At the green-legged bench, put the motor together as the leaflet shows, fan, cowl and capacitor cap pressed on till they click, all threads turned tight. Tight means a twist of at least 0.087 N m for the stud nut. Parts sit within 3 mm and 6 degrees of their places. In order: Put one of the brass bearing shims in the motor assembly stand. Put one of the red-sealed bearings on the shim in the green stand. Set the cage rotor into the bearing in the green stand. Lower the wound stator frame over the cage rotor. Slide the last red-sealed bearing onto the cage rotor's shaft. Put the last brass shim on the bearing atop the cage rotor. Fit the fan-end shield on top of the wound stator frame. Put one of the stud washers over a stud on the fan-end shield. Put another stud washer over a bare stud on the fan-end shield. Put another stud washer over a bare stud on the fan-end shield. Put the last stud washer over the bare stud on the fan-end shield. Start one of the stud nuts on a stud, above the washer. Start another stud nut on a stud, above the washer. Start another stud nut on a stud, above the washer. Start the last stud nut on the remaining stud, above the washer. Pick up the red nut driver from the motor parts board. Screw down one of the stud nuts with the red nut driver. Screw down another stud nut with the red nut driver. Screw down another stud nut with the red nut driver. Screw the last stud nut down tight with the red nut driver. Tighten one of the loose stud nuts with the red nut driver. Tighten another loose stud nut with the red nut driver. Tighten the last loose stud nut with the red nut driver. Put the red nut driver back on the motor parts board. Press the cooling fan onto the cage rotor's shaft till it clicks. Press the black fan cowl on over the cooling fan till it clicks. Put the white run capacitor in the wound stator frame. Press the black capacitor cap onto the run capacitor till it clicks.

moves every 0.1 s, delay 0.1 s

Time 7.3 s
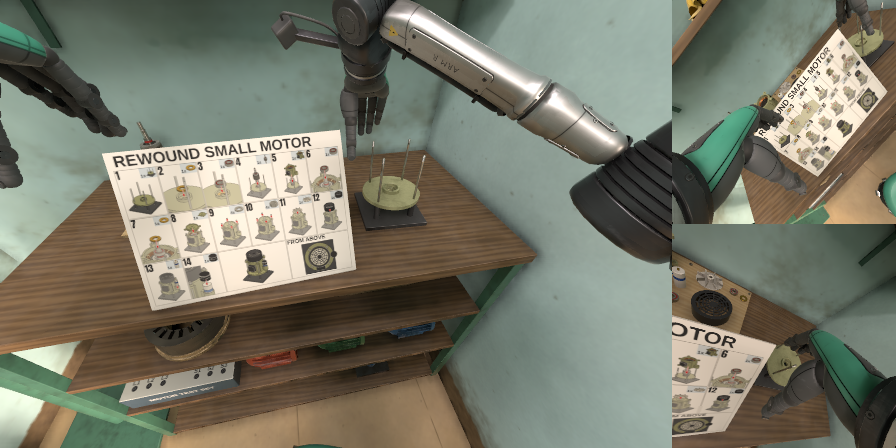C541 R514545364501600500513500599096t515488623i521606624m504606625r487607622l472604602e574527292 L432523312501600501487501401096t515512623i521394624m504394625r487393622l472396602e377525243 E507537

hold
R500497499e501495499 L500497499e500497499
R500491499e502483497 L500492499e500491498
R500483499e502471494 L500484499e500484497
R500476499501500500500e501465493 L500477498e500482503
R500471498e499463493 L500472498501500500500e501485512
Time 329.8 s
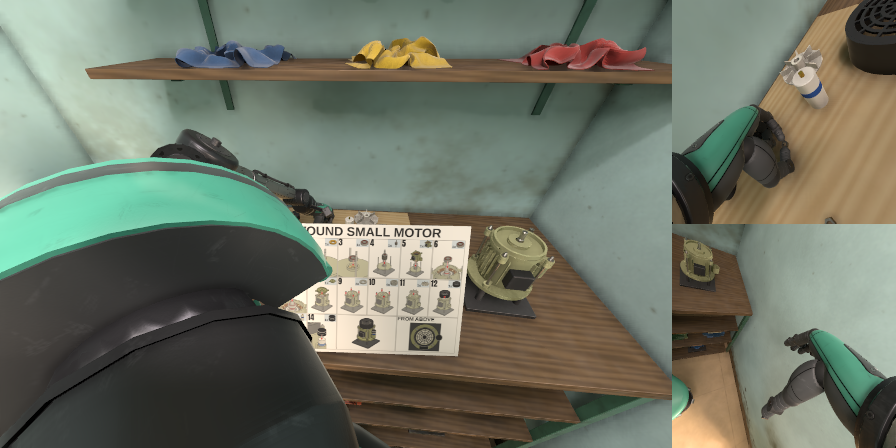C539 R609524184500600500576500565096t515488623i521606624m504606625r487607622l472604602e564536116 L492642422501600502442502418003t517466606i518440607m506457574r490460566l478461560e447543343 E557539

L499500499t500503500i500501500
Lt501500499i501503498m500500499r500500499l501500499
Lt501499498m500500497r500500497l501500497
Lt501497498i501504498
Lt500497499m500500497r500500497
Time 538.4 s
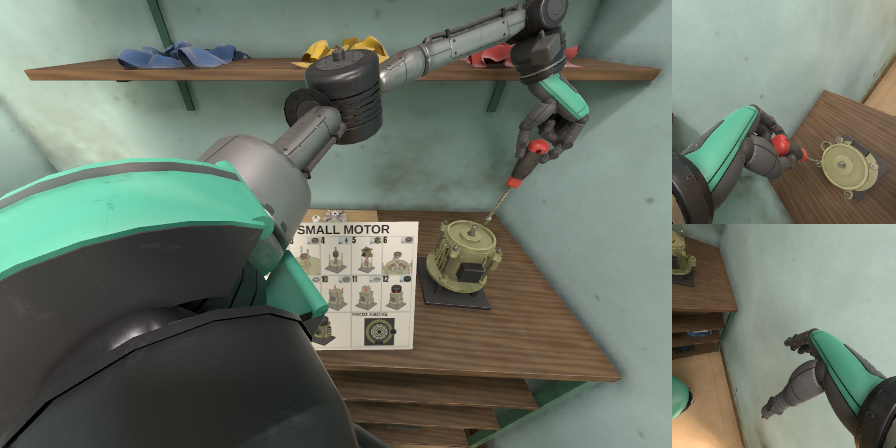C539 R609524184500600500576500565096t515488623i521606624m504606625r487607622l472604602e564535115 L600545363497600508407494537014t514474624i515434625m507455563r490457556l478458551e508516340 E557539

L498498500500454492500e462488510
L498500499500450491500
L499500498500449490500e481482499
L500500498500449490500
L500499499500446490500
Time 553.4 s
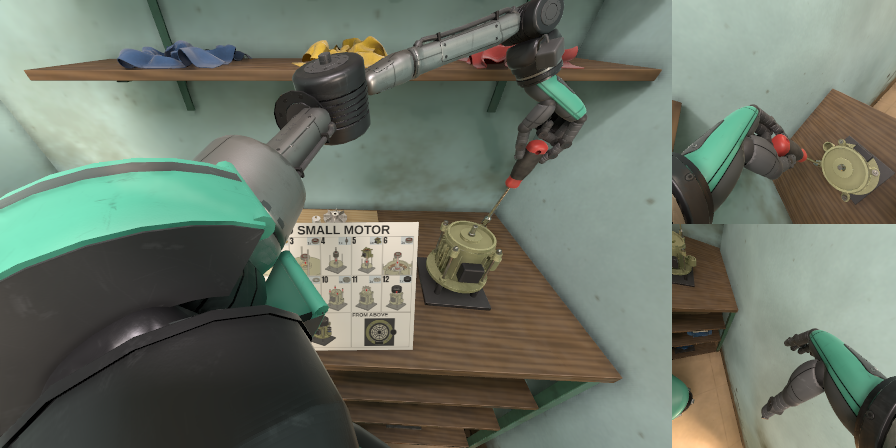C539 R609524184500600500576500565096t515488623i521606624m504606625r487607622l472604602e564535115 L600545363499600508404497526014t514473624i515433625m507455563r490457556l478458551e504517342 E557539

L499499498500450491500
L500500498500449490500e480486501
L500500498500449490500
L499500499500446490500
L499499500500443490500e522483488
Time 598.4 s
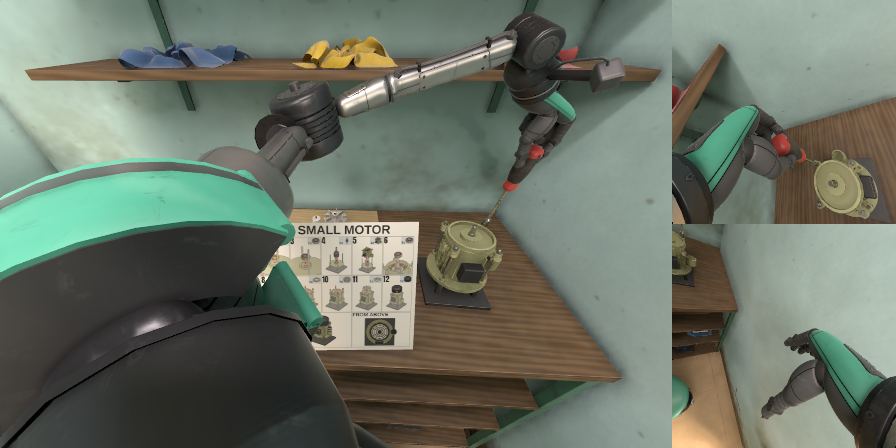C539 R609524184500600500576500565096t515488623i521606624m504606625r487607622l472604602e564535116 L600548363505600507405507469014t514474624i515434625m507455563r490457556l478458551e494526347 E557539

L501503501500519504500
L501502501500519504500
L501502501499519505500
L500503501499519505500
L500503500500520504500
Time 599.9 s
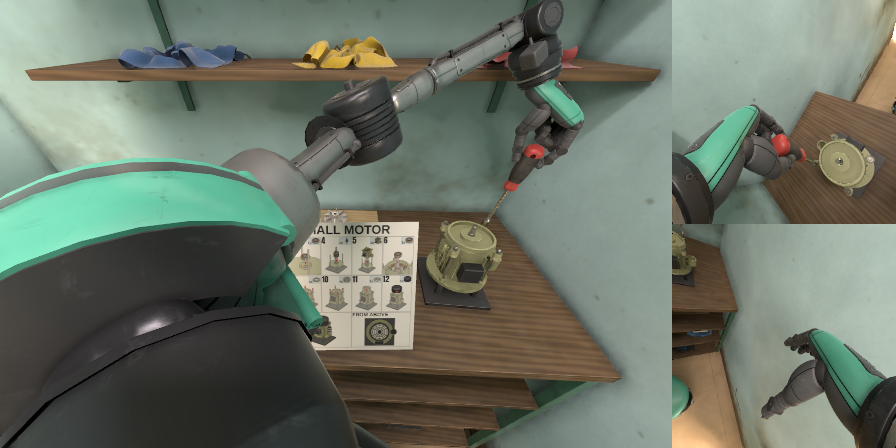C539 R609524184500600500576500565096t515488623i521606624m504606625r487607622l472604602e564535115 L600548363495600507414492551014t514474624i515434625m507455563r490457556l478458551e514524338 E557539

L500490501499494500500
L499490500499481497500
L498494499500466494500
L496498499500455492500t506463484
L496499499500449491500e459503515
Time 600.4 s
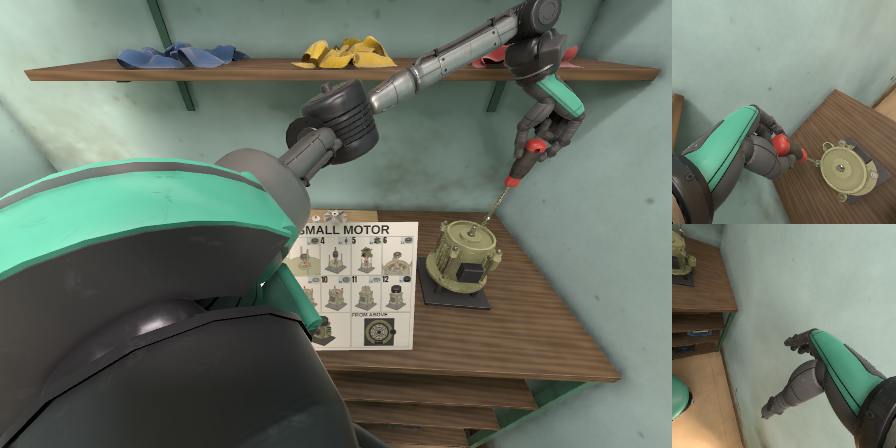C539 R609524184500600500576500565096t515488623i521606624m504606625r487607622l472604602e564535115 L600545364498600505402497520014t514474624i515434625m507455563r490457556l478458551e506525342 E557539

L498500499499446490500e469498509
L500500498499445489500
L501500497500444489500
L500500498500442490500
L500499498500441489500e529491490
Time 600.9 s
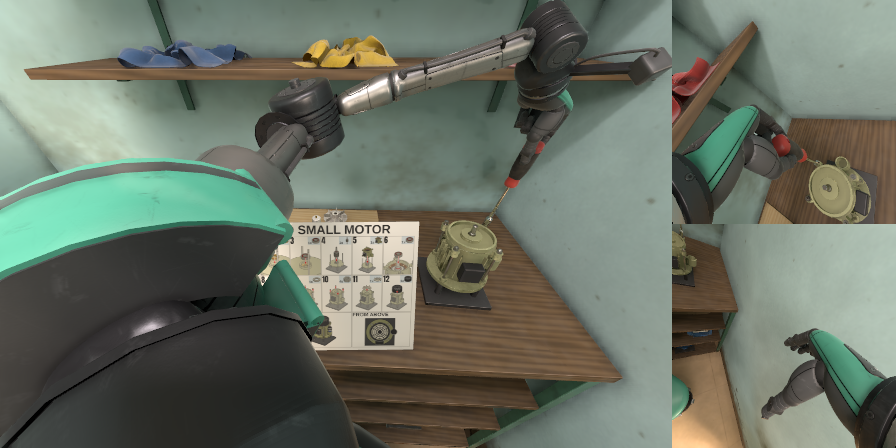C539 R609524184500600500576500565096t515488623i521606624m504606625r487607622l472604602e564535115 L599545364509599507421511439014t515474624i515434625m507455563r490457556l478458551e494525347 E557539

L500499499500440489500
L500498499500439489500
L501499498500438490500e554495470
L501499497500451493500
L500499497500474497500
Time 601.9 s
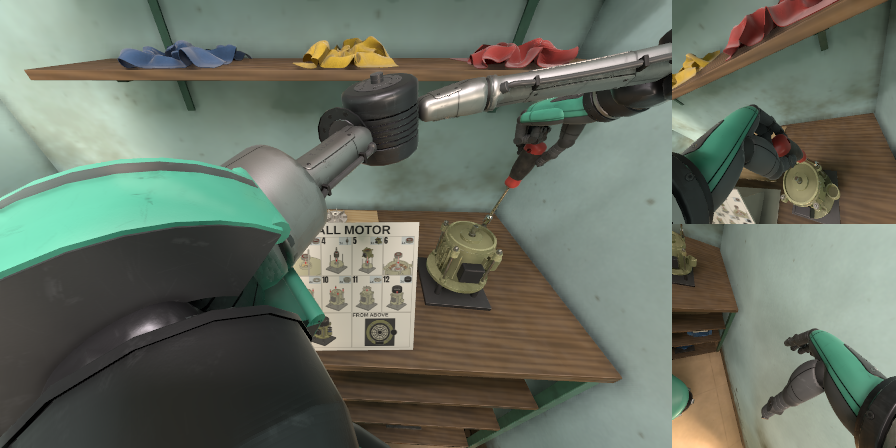C539 R609524184500600500576500565096t515488623i521606624m504606625r487607622l472604602e564535115 L599545363513597522538516409014t515474624i515434625m507455563r490457556l478458551e520522334 E557539

L502503499500507502500
L501506500500515504500
L499506501500519504500
L498504501500520504500
L498503501500520504500
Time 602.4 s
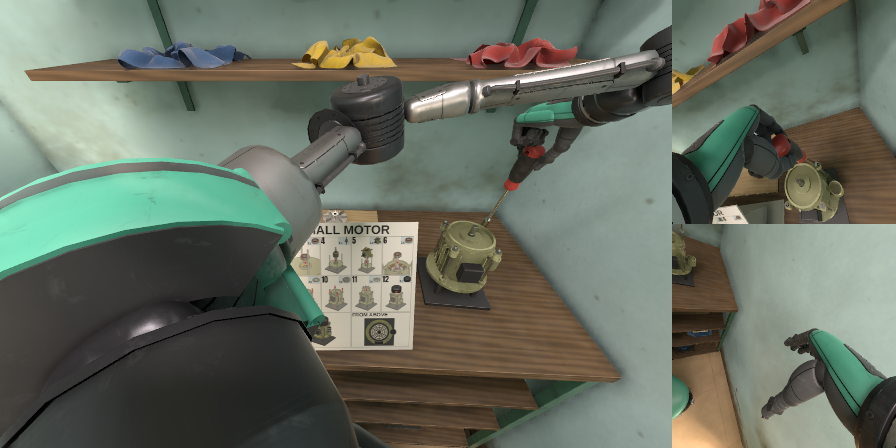C539 R609524184500600500576500565096t515488623i521606624m504606625r487607622l472604602e564535115 L600547363512597520517518403014t515474624i515434625m507455563r490457556l478458551e515523337 E557539

L500503501500520504500
L501503501500520504500
L501502501500520504500
L500502502499520504500
L499502502499520503500
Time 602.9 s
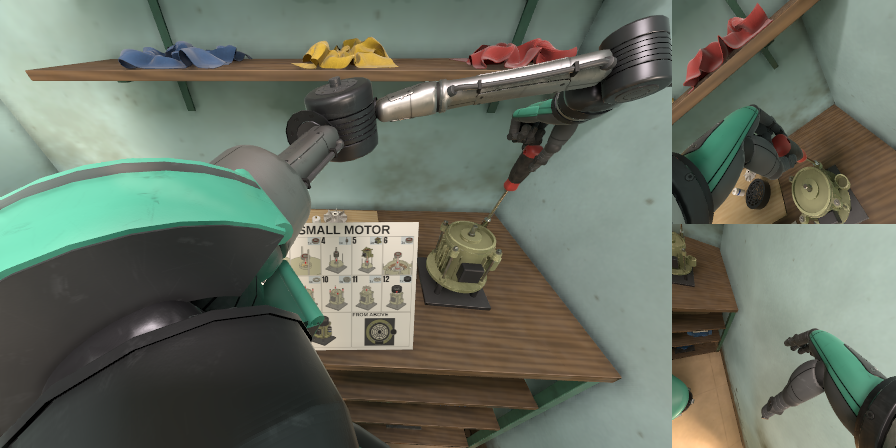C539 R609524184500600500576500565096t515488623i521606624m504606625r487607622l472604602e564535116 L600547363512598516482518403014t515474624i515434625m507455563r490457556l478458551e507524342 E557539

L499502502500520503500t503463484
L500503501500520504500
L501502501499520504500
L501502502499520504500
L501503502500520503500
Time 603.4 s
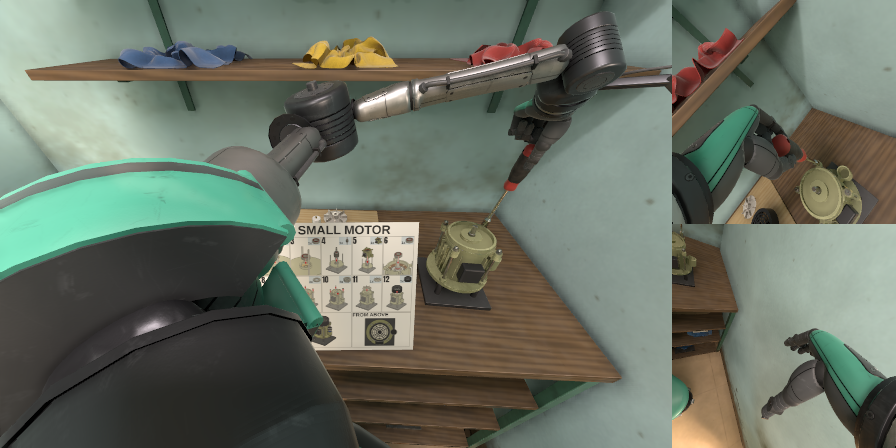C539 R609524184500600500576500565096t515488623i521606624m504606625r487607622l472604602e564535115 L600547363511599512448516416014t515474624i515434625m507455563r490457556l478458551e500525345 E557539

L500503502500520503500
L500503501499520504500
L500503502499520504500
L500503502499520504500
L500502502500520504500
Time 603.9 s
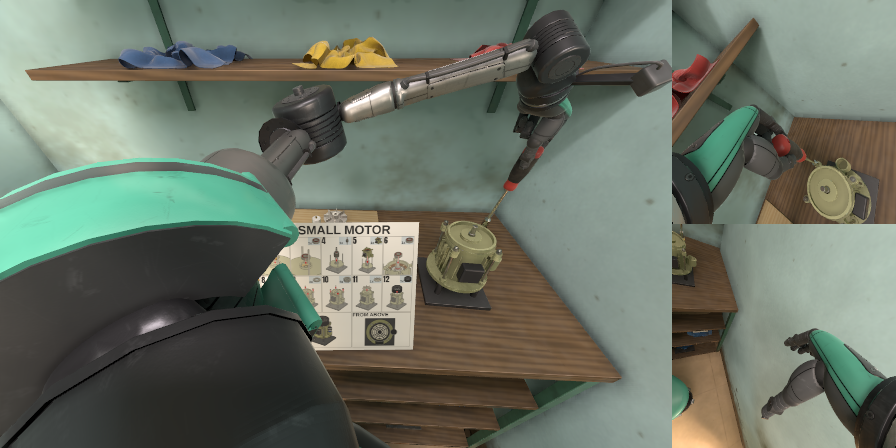C539 R609524184500600500576500565096t515488623i521606624m504606625r487607622l472604602e564535115 L600547363509599509424513436014t515474624i515434625m507455563r490457556l478458551e495527347 E557539

L500503501500520504500
L501503501499520504500
L501502502499520504500
L501502502499520504500
L500503501500520504500
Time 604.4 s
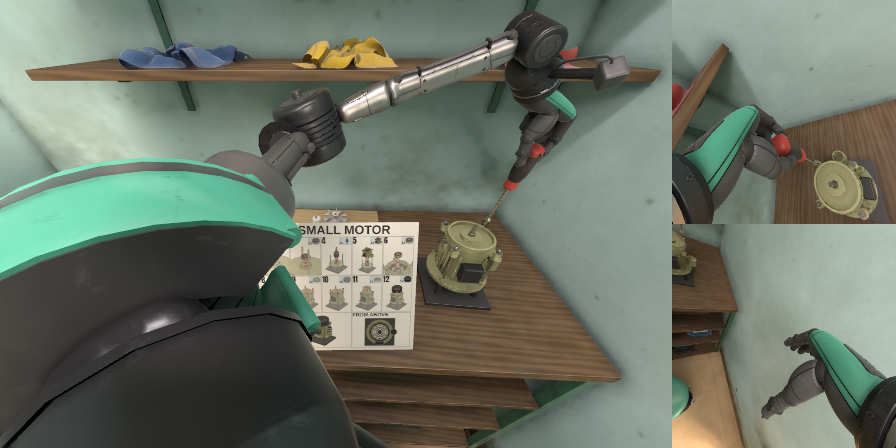C539 R609524184500600500576500565096t515488623i521606624m504606625r487607622l472604602e564535115 L600547364505600507405507470014t515474624i515434625m507455563r490457556l478458551e494528347 E557539

L500503501500520504500
L500503501500520504500
L501503501499520504500
L501503501499520505500
L501503501500520505500
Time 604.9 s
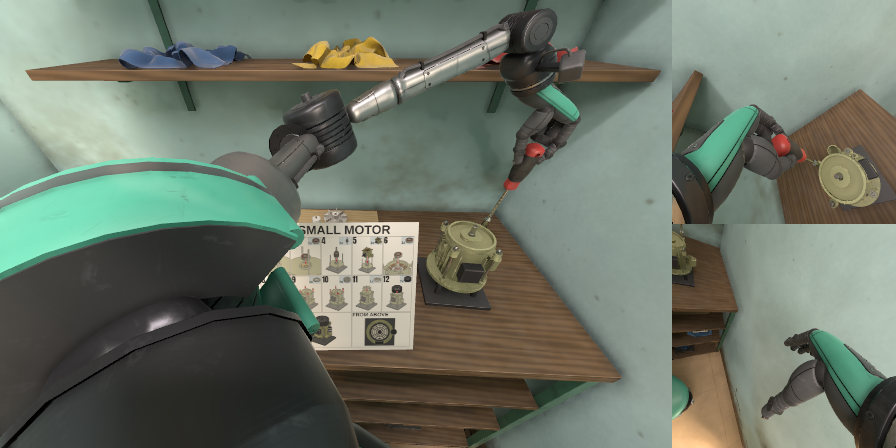C539 R609524184500600500576500565096t515488623i521606624m504606625r487607622l472604602e564535116 L600547364502600506400502501014t515474624i515434625m507455563r490457556l478458551e499529346 E557539

L501502501500520504500
L500502502500520504500
L500503502500520504500
L500502501500519504500
L501502500500513503500
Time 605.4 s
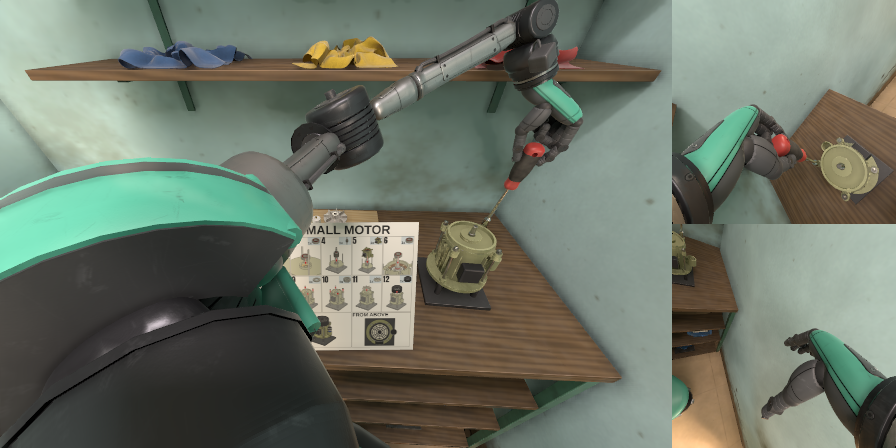C539 R609524184500600500576500565096t515488623i521606624m504606625r487607622l472604602e564535115 L600547364498600507407496536014t515474624i515434625m507455563r490457556l478458551e508527342 E557539

hold
L500502501
hold
L499499501
L499496501499498501500
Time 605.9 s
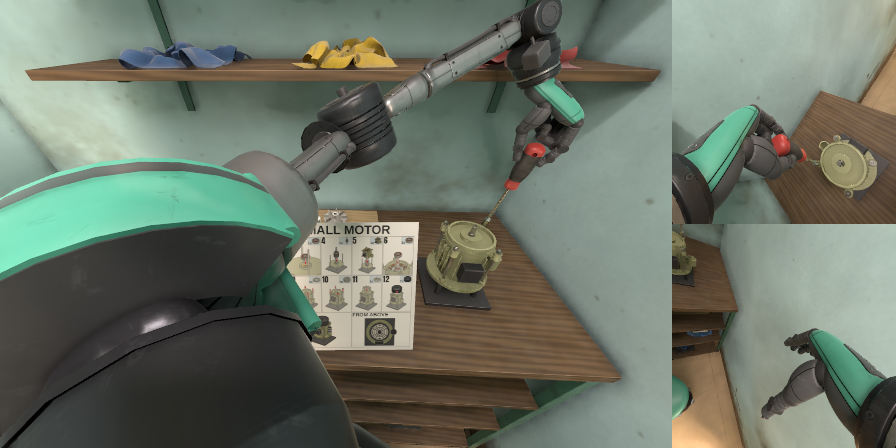C539 R609524184500600500576500565096t515488623i521606624m504606625r487607622l472604602e564535115 L600548364497600507412494546014t515474624i515434625m507455563r490457556l478458551e512526340 E557539

L499494502499493500500
L498494501499480497500
L497496500499465494500
L496498499499452492500
L497499498500446490500
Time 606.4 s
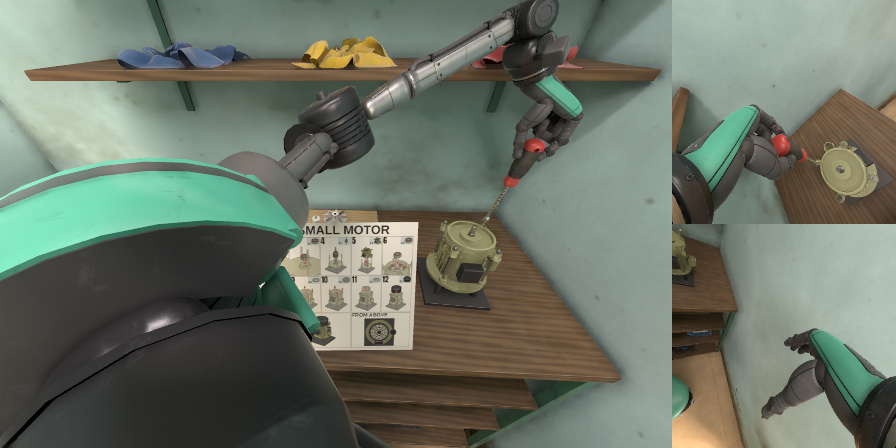C539 R609524184500600500576500565096t515488623i521606624m504606625r487607622l472604602e564535115 L599546364499600505401498513014t514474624i515434625m507455563r490457556l478458551e504527343 E557539

L498499498500444489500e474499508
Re500500500 L500500497500444489500
L501499498500443489500e505493498
Re502503501 L501501498500442490500
L501498499500441490500e535490487
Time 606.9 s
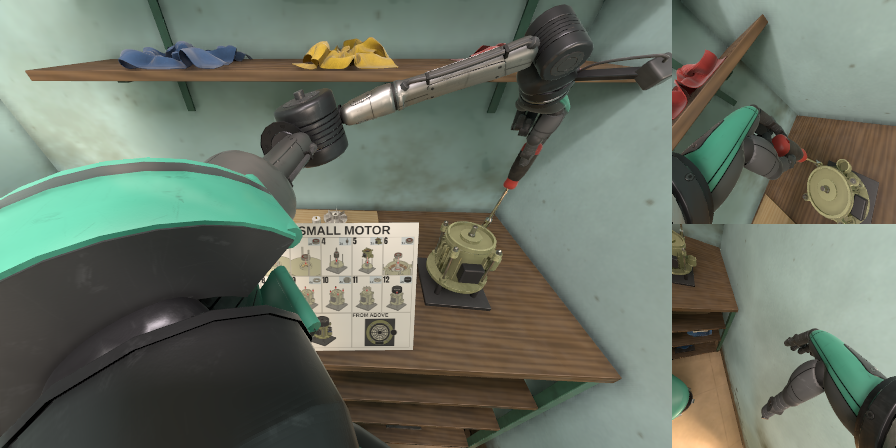C539 R609525184500600500576500565096t515488623i521606624m504606625r487607622l472604602e564536115 L599546364511599510435514425014t514474624i515434625m507455563r490457556l478458551e495529347 E557539

L500501499499441490500
L500497499500441489500
L500499498500444491500e552494470
L500500497500462495500
L500499498500483498500
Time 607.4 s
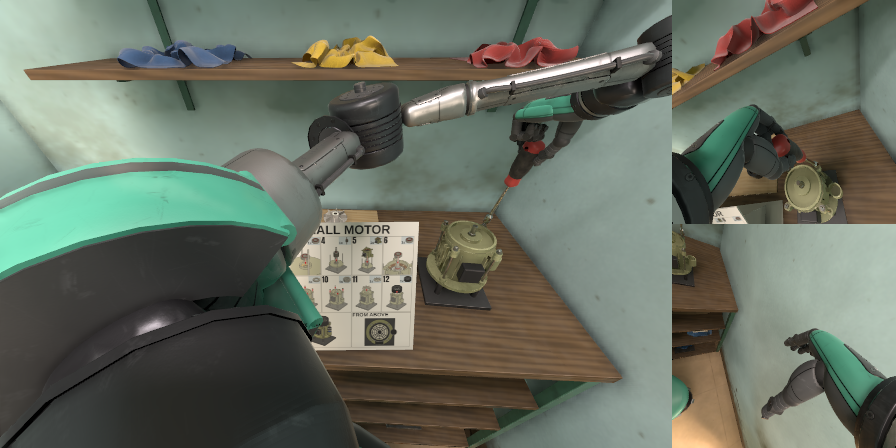C539 R609524184500600500576500565096t515488623i521606624m504606625r487607622l472604602e564535115 L599545364514597520522517404014t514474624i515434625m507455563r490457556l478458551e515525337 E557539

hold
L498499500500499501500
hold
hold
hold
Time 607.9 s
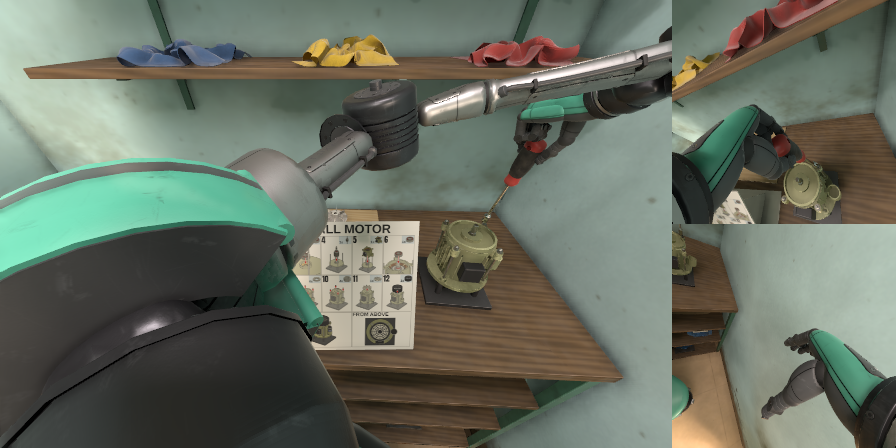C539 R609524184500600500576500565096t515488623i521606624m504606625r487607622l472604602e565535115 L599545363512597523536517408014t514474624i515434625m507455563r490457556l478458551e520524334 E557539

hold
hold
L499500499
hold
hold
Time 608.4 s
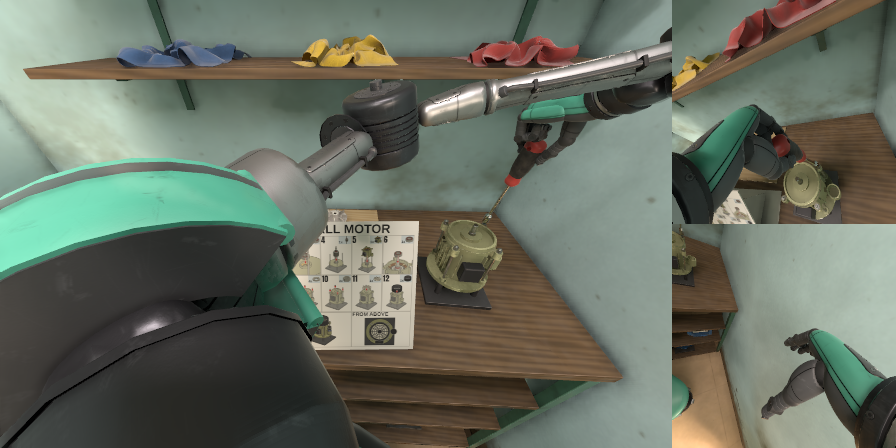C539 R609524184500600500576500565096t515488623i521606624m504606625r487607622l472604602e564535115 L599545363512597523536517408014t514474624i515434625m507455563r490457556l478458551e520524334 E557539

hold
L500500500500501500500
L501503500500507500500
L501506501500515501500
L500506501500519502500
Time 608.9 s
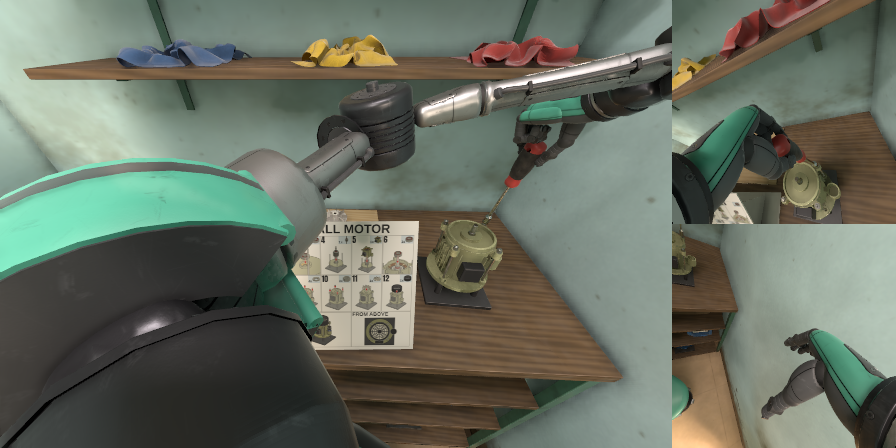C539 R609524184500600500576500565096t515488623i521606624m504606625r487607622l472604602e564535116 L599546363513597522530517406014t514474624i515434625m507455563r490457556l478458551e519524335 E557539

L499503501500520503500
L499503501500520504500
L500503502500520504500
L501503502500520504500
L500503503499520504500
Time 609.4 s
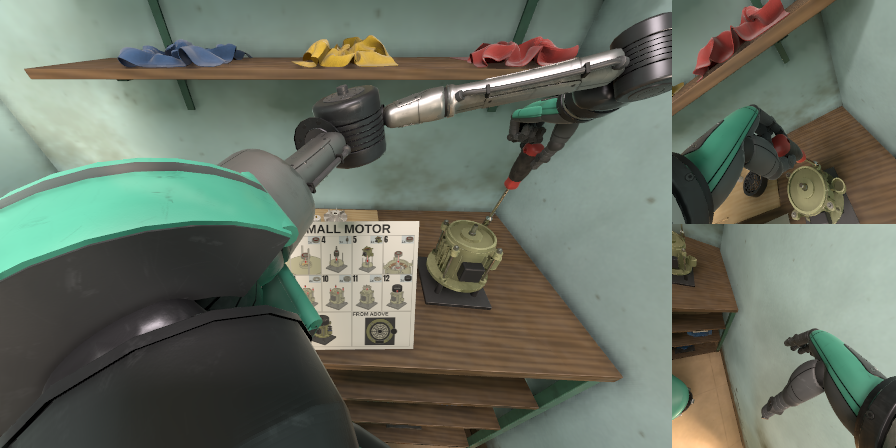C539 R609524184500600500576500565096t515488623i521606624m504606625r487607622l472604602e565535116 L600547363515597517495518402014t514474624i515434625m507455563r490457556l478458551e510526341 E557539

L500503503499520504500
L500502503500520504500
L500503502500520504500
L500503502500520504500t505463484
L500503501500520503500
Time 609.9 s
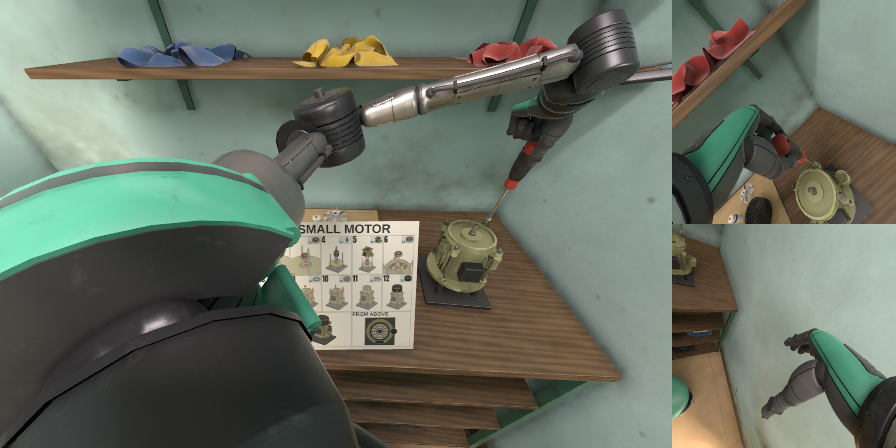C539 R609524184500600500576500565096t515488623i521606624m504606625r487607622l472604602e565535116 L600547364513598512461516409014t514474624i515434625m507455563r490457556l478458551e502527344 E557539

L500503502500520503500
L500502502500520504500
L501502502500520504500
L501503502499520504500
L500503502499520504500
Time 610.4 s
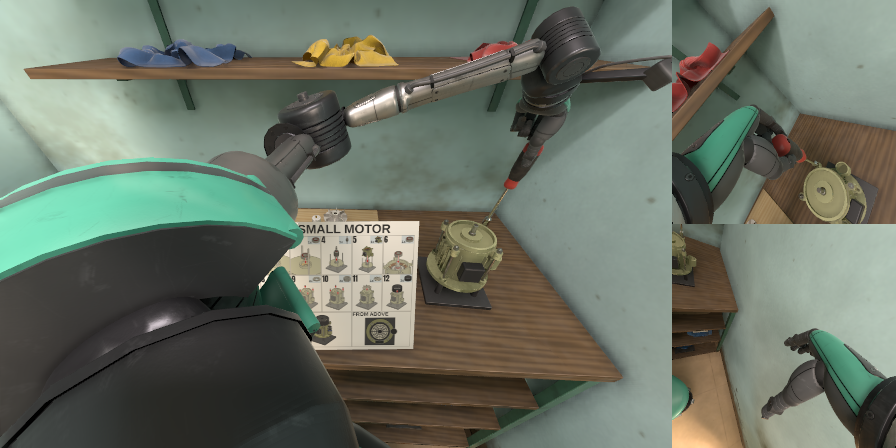C539 R609524184500600500576500565096t515488623i521606624m504606625r487607622l472604602e565535116 L600547364511599509431514429014t515474624i515434625m507455563r490457556l478458551e497529346 E557539

L500503501500520504500
L501503501500520503500
L501503502500520504500
L500503502500520504500
L500503502499520504500
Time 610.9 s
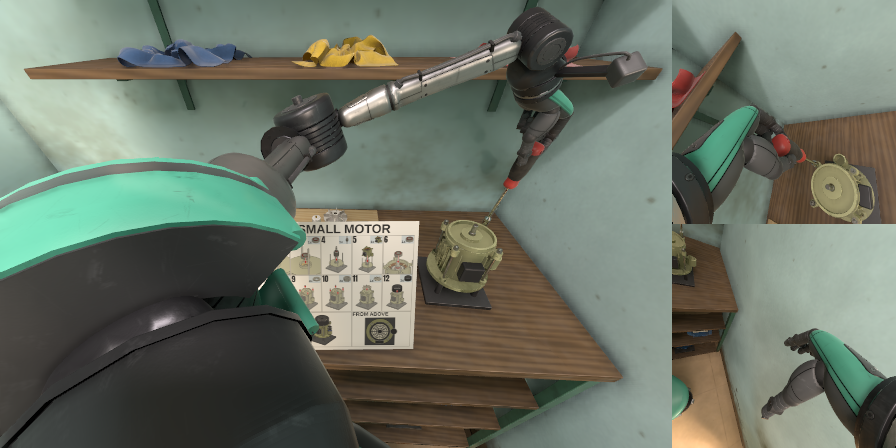C539 R609524184500600500576500565096t515488623i521606624m504606625r487607622l472604602e565535116 L600547364507600506410509457014t515474624i515434625m507455563r490457556l478458551e495530347 E557539

L501501501499520504500
L501501500500520504500
L500501500500520503500
L500501501500520503500
L501502501500520504500
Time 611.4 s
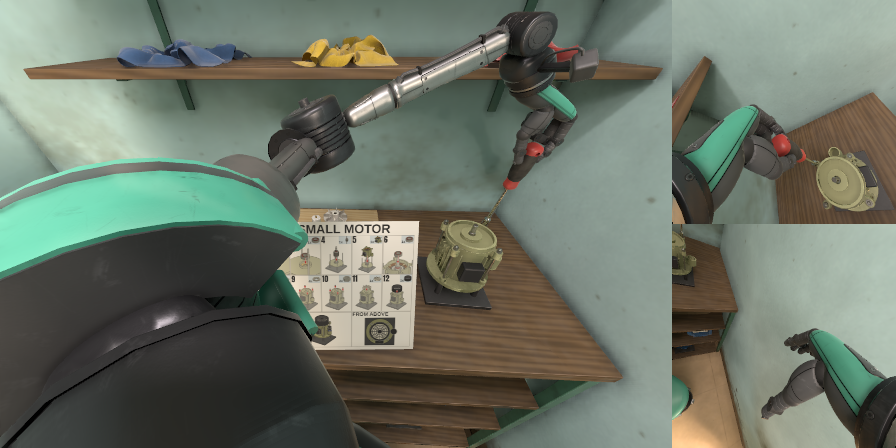C539 R609524184500600500576500565096t515488623i521606624m504606625r487607622l472604602e564535116 L600547364503600504400503491014t515474624i515434625m507455563r490457556l478458551e498531346 E557539

L501502500500520504500
L501502500500519504500
L500502501500519504500
L500501501500520504500
L500501501500520504500
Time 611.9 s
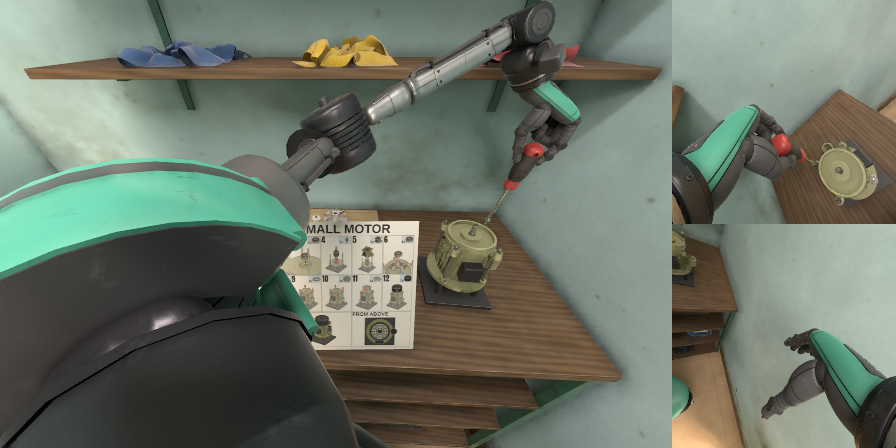C539 R609524184500600500576500565096t515488623i521606624m504606625r487607622l472604602e564535116 L600548364498600504402498522014t515474624i515434625m507455563r490457556l478458551e505530343 E557539

L501502501501519504500
L500502501501513503500
hold
hold
hold
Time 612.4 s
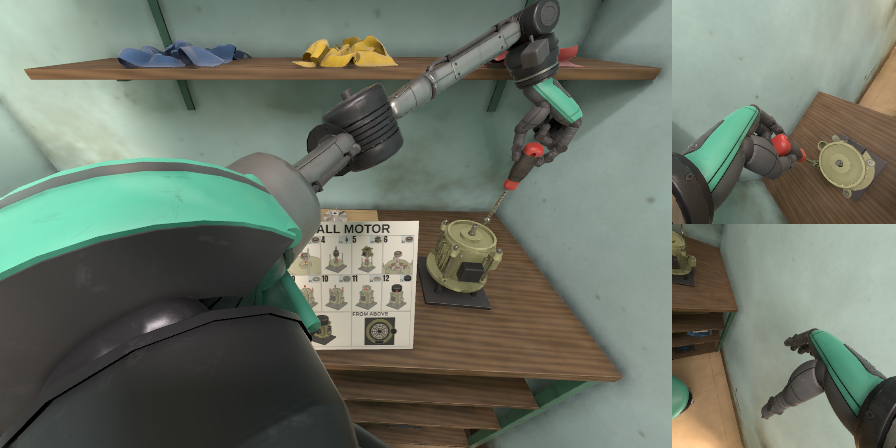C539 R609524184500600500576500565096t515488623i521606624m504606625r487607622l472604602e564535116 L600548364495600505412493546014t515474624i515434625m507455563r490457556l478458551e514526339 E557539

L499494501500498500500
L499490501500493500500
L499489500500479497500
L498494499500464494500
L497498499500452491500
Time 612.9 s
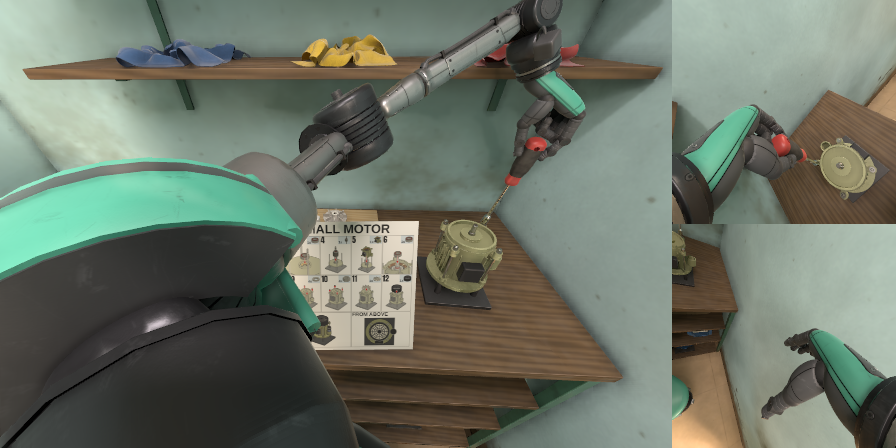C539 R609524184500600500576500565096t515488623i521606624m504606625r487607622l472604602e564535115 L599545364496600504404495529014t515474624i515434625m507455563r490457556l478458551e510526340 E557539

L497499498499445490500
L498499498499443489500e474500509
L500500498499442489500
L501500498500442489500
L501499498500442489500
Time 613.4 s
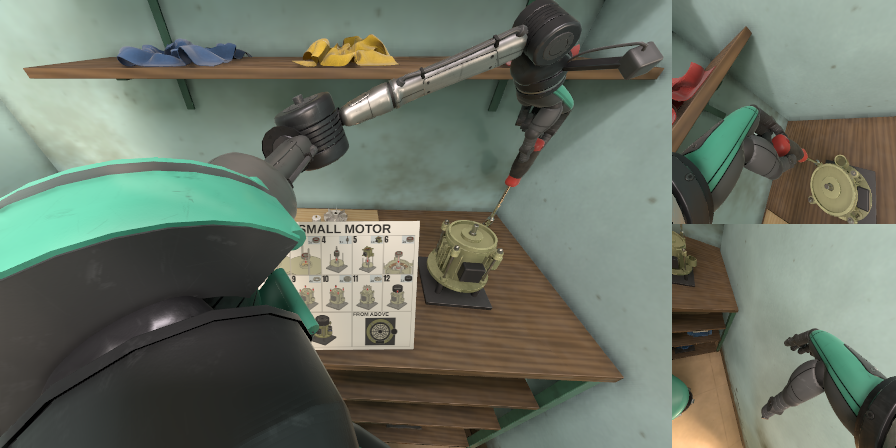C539 R609523184500600500576500565096t515488623i521606624m504606625r487607622l472604602e565535115 L599545364508600506416510446014t515474624i515434625m507455563r490457556l478458551e496530347 E557539

L500499498500441489500e533493488
L500499498500441490500
L500498498500441490500
L500499498500445491500
L500499498500464495500
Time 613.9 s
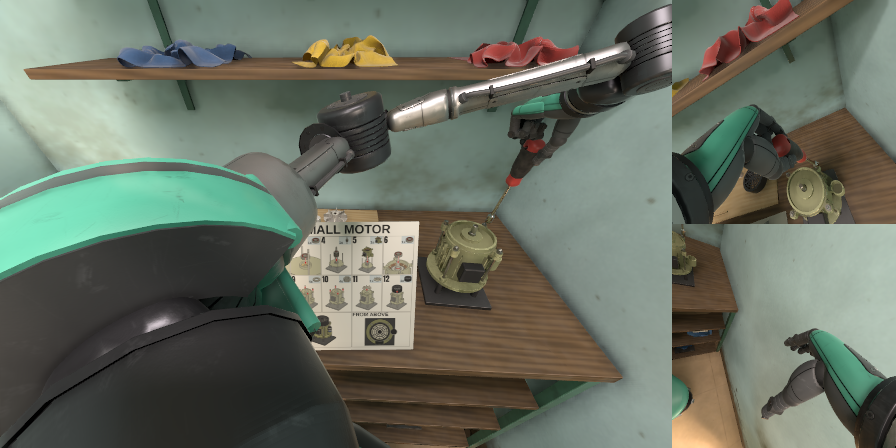C539 R609524184500600500576500565096t515488623i521606624m504606625r487607622l472604602e564535115 L599545364516597519514517403014t515474624i515434625m507455563r490457556l478458551e511528340 E557539

L500500498500484499500
Le504496496
Re500500500
hold
hold
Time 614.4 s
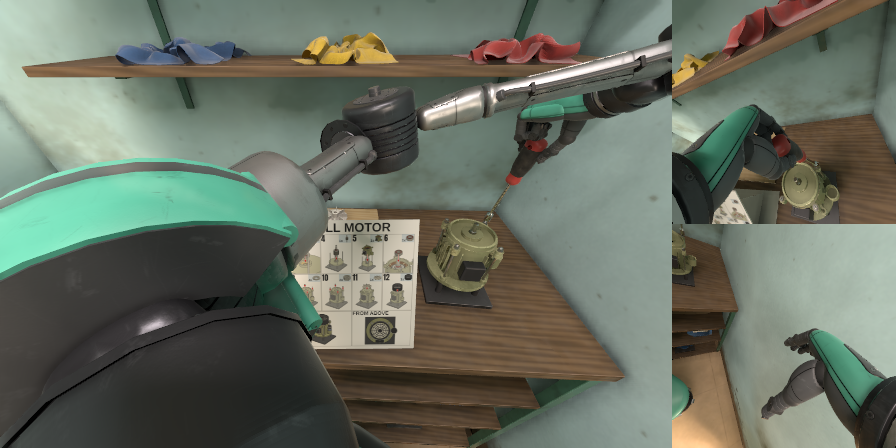C539 R609523184500600500576500565096t515488623i521606624m504606625r487607622l472604602e565535116 L599544363514596523537517408014t515474624i515434625m507455563r490457556l478458551e520525334 E557539

hold
L501501499499500501500
L501501498499502502500
L500504499499508502500
L499506500500515503500
